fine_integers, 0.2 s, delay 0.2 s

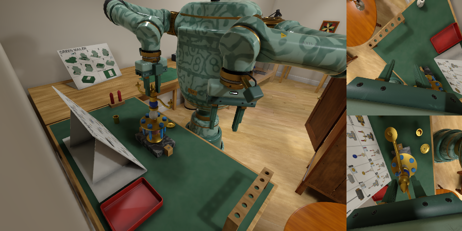R 397 0 269, 0 0 -100, -100 2 0, 37. L 402 319 282, 0 0 -100, 64 -77 0, 50. Base. Camera 756 485 546, -59 -60 -54, -73 69 3
39694,27,26892,22009,-22386,-55,3705,40150,31851,28207,29535,10691,16,5018,0,0,0

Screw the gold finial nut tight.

39721,0,26826,29471,-10974,-45,3705,40154,31839,28200,29538,10691,15,5018,17,-7,-1
